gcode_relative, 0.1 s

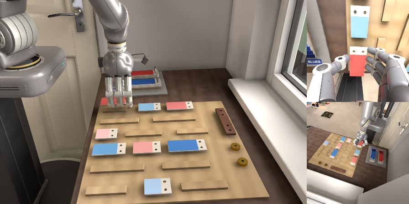R 390 -6 61, 0 -2 -100, 7 -100 2, 47, tips 0 -36 176, 30 35 178, 0 35 178, -30 35 178. Camera 549 -877 548, -5 86 -50, 100 4 -2

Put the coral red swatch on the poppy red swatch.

G91 G1 X5.0 Y15.2 Z13.7 A0.2 B0.0 C0.2 S31.9
M100 (middle) 0.0 -1.1 -0.4
M100 (ring) 0.0 -1.1 -0.9
